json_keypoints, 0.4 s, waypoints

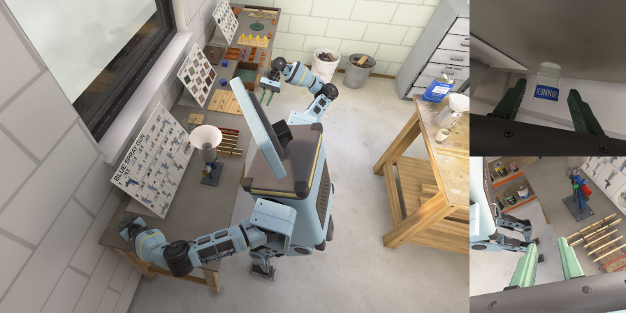R 262 -410 1165, 9 73 -68, 99 -11 1, 30. L 729 345 849, 79 -29 -54, 35 94 1, 60. Base. Camera 38 642 2079, 21 -57 -79, -94 -35 1
{"right": {"points": [251.1, -497.5, 1246.3, 237.2, -406.8, 1165.1, 286.8, -412.5, 1165.5]}, "left": {"points": [634.2, 379.7, 913.4, 743.0, 382.0, 849.1, 715.0, 307.5, 848.4]}, "base": [0.0, 0.0, 0.000]}

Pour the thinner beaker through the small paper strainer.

{"right": {"points": [251.2, -497.7, 1246.2, 237.2, -406.9, 1165.1, 286.8, -412.6, 1165.5]}, "left": {"points": [658.2, 369.9, 898.9, 767.2, 372.6, 835.0, 739.2, 298.1, 833.6]}, "base": [0.0, -0.2, 0.000]}
